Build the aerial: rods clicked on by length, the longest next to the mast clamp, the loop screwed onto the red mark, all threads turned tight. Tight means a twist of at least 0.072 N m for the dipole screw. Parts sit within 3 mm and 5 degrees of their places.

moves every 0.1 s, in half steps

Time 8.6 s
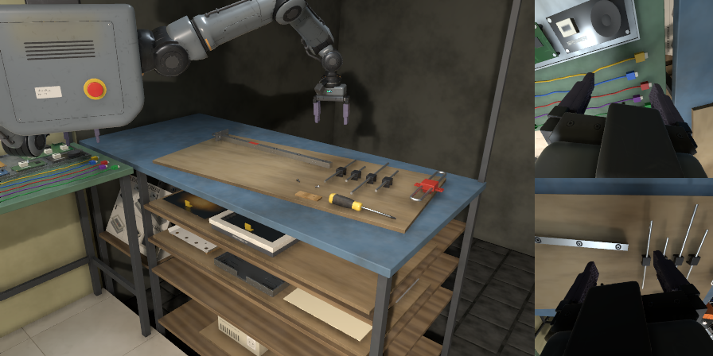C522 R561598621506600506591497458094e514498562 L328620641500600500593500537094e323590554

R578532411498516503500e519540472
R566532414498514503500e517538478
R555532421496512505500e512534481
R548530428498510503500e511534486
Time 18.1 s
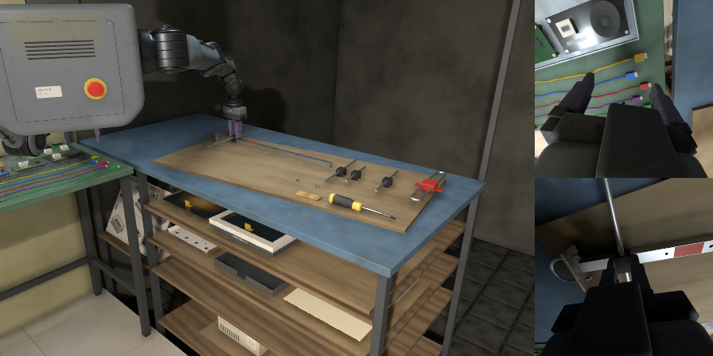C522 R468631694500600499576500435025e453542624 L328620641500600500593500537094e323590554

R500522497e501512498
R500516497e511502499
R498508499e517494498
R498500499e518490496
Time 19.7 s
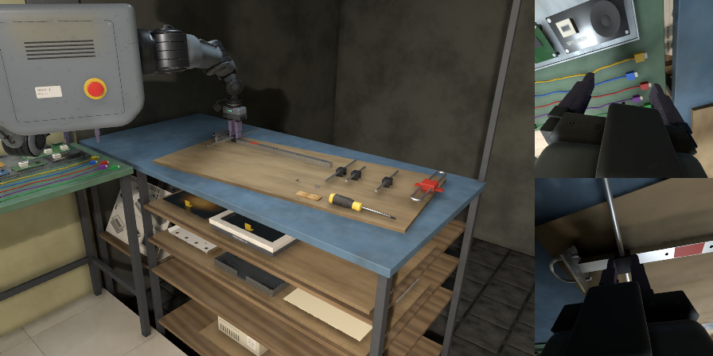C522 R468631694500600500576500435025e456540624 L328620641500600500593500537094e323590554

R498508499
R498506499
hold
hold
hold
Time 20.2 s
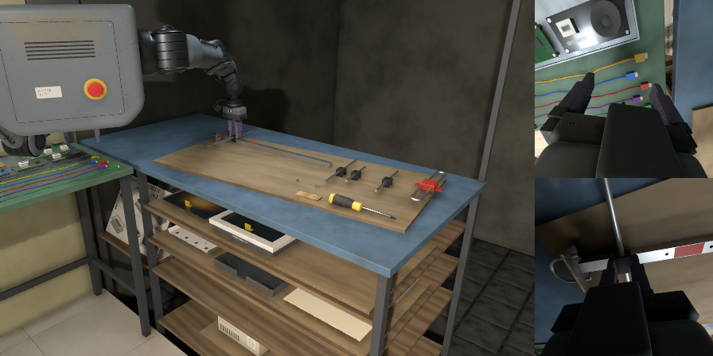C522 R468631694500600500576500435025e457540624 L328620641500600500593500537094e323590554

R500506500500500500520
hold
hold
hold
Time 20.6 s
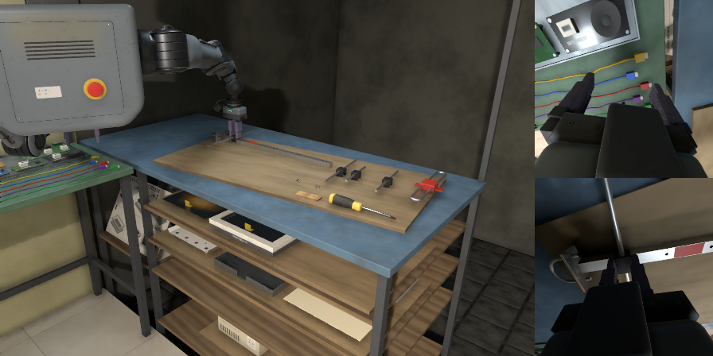C522 R468631694500600500576500435025e456540624 L328620641500600500593500537094e323590554

hold
hold
hold
R500500500
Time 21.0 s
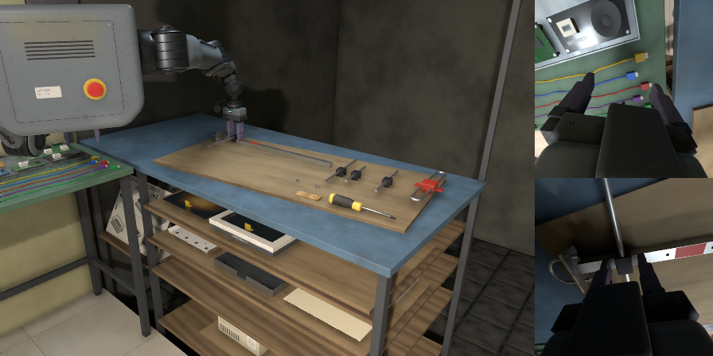C522 R468632694500600500576500435045e456541624 L328620641500600500593500537094e323590554

hold
hold
hold
R500486500
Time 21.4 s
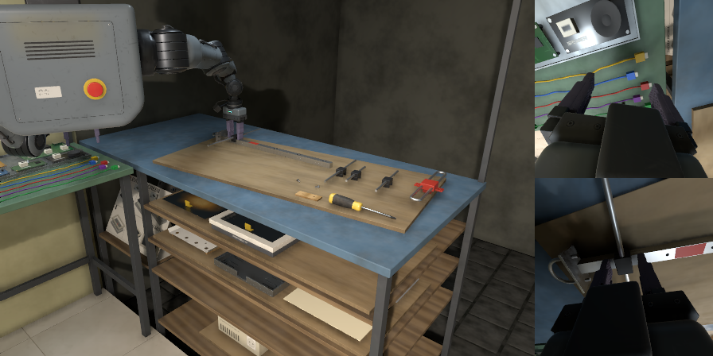C522 R467631694500600500576500435045e456541624 L328620641500600500593500537094e323590554

R501472498
R513460490
R525456477
R547470455500498500500
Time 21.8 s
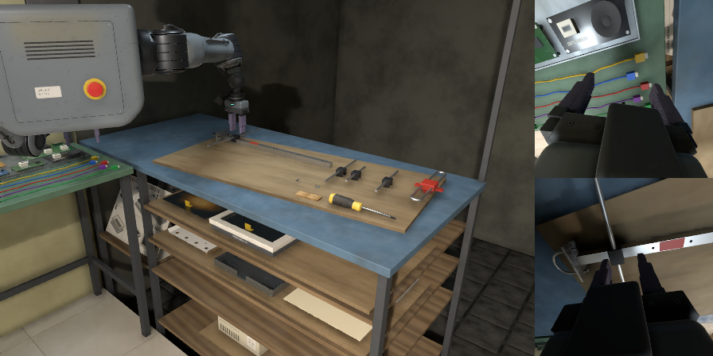C522 R471623691500600500576500436045e467534621 L328620641500600500593500537094e323590554

R563488435
R573498425499498502500
R573500425
R573500425500498500500
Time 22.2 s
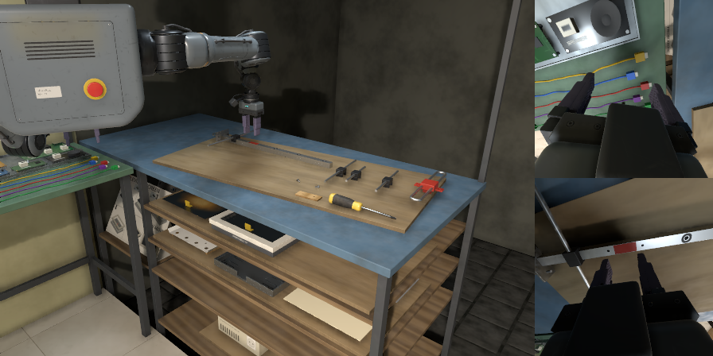C522 R488622674500600500577500437045e491531607 L328620641500600500593500537094e323590554

R574500426500498500500
R574500426499498502500
R574500426499498502500
R574500426500498500500
